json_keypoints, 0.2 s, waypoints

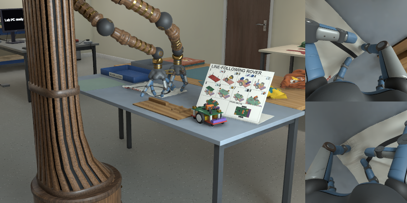R 758 -161 802, -2 0 -100, -38 92 1, 51, tips 0 -36 179, 153 1 150, 0 35 179, -146 0 158. L 564 -182 800, 1 -1 -100, 3 -100 1, 50, tips 0 35 179, 153 1 150, 0 -35 179, -146 0 158. Base. Camera -1117 -2145 1467, 62 74 -27, 77 -64 -1
{"right": {"points": [760.4, -161.6, 921.6, 771.9, -193.9, 801.2, 744.8, -128.3, 802.0], "thumb": [0.0, -35.6, 179.0], "index": [153.2, 1.2, 150.1], "middle": [-0.1, 35.0, 178.8], "ring": [-145.8, -0.1, 157.6]}, "left": {"points": [563.3, -180.4, 920.3, 565.2, -216.8, 800.8, 563.1, -146.7, 800.0], "thumb": [0.0, 34.7, 179.0], "index": [153.1, 0.6, 150.2], "middle": [0.0, -35.0, 178.9], "ring": [-145.9, -0.2, 157.6]}, "base": [0.0, 0.0, 0.000]}

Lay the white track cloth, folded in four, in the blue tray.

{"right": {"points": [757.7, -163.0, 927.9, 773.9, -195.0, 807.9, 741.8, -131.2, 807.8], "thumb": [0.0, -35.8, 179.1], "index": [156.2, 1.8, 144.1], "middle": [-0.3, 35.2, 179.2], "ring": [-145.9, -0.1, 157.5]}, "left": {"points": [564.5, -183.7, 928.2, 567.4, -218.7, 808.1, 561.3, -148.4, 808.2], "thumb": [0.0, 34.9, 178.8], "index": [158.3, 1.1, 141.2], "middle": [-0.1, -35.1, 179.1], "ring": [-146.3, -0.2, 157.3]}, "base": [0.0, -0.2, 0.000]}
